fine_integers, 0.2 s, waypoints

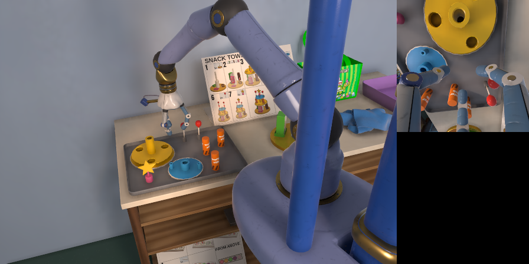R 589 125 118, -1 -1 -100, 57 -82 0, 51, tips 0 -33 147, 29 17 146, -29 16 147. Base. Camera -363 517 711, 76 -39 -52, -50 -86 -7
58950,12450,11759,29896,9405,-171,5054,0,-3314,14684,2880,1694,14636,-2898,1634,14681,0,0,0

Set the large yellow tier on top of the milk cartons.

61273,18305,11430,29905,9424,-30,5073,0,-3312,14689,2880,1705,14632,-2917,1634,14679,18,6,0
